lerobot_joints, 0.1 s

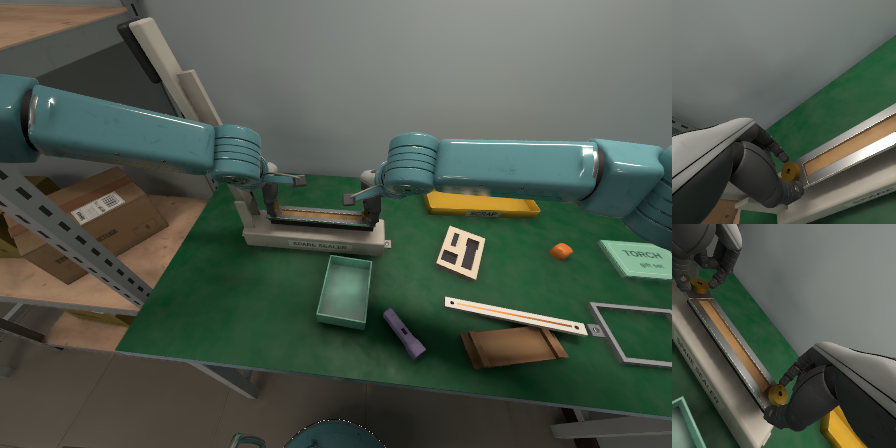R joints 97 25 -98 102 51 -69 75, 548 -49 110, -1 0 -100, 98 19 -1, 20, tips 15 22 125, 15 71 125, 6 44 74. L joints 116 33 -122 106 57 -63 96, 561 166 111, -1 1 -100, -98 -18 0, 20, tips 15 -23 124, 15 -71 126, 6 -44 73. Torso joints 279. Base. Camera 157 4 512, 66 3 -75, 5 -100 0
{"right_j1.pos": 96.9, "right_j2.pos": 25.4, "right_j3.pos": -97.8, "right_j4.pos": 101.6, "right_j5.pos": 51.3, "right_j6.pos": -69.2, "right_j7.pos": 74.7, "right_grip.pos": 21, "right_thumb_x.pos": 15.0, "right_thumb_y.pos": 22.2, "right_thumb_z.pos": 124.6, "right_index_x.pos": 15.0, "right_index_y.pos": 70.9, "right_index_z.pos": 125.1, "right_middle_x.pos": 6.3, "right_middle_y.pos": 43.7, "right_middle_z.pos": 74.1, "left_j1.pos": 115.6, "left_j2.pos": 32.7, "left_j3.pos": -122.1, "left_j4.pos": 106.0, "left_j5.pos": 57.4, "left_j6.pos": -63.2, "left_j7.pos": 96.3, "left_grip.pos": 21, "left_thumb_x.pos": 15.2, "left_thumb_y.pos": -22.9, "left_thumb_z.pos": 124.3, "left_index_x.pos": 14.8, "left_index_y.pos": -71.4, "left_index_z.pos": 125.7, "left_middle_x.pos": 6.0, "left_middle_y.pos": -44.2, "left_middle_z.pos": 73.0, "t1.pos": 279.5, "forward.pos": 0.0, "left.pos": 0.0, "turn_left.pos": 0.0}

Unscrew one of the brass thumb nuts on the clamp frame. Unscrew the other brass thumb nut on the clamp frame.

{"right_j1.pos": 95.7, "right_j2.pos": 17.9, "right_j3.pos": -96.2, "right_j4.pos": 97.5, "right_j5.pos": 49.6, "right_j6.pos": -87.1, "right_j7.pos": 97.0, "right_grip.pos": 20, "right_thumb_x.pos": 15.2, "right_thumb_y.pos": 22.7, "right_thumb_z.pos": 124.3, "right_index_x.pos": 14.9, "right_index_y.pos": 70.5, "right_index_z.pos": 125.2, "right_middle_x.pos": 6.2, "right_middle_y.pos": 43.4, "right_middle_z.pos": 74.1, "left_j1.pos": 117.3, "left_j2.pos": 39.0, "left_j3.pos": -125.0, "left_j4.pos": 105.9, "left_j5.pos": 60.2, "left_j6.pos": -44.2, "left_j7.pos": 70.0, "left_grip.pos": 21, "left_thumb_x.pos": 15.3, "left_thumb_y.pos": -23.5, "left_thumb_z.pos": 124.3, "left_index_x.pos": 14.6, "left_index_y.pos": -71.6, "left_index_z.pos": 125.0, "left_middle_x.pos": 6.0, "left_middle_y.pos": -43.8, "left_middle_z.pos": 73.3, "t1.pos": 279.0, "forward.pos": 0.0, "left.pos": 0.0, "turn_left.pos": 0.0}
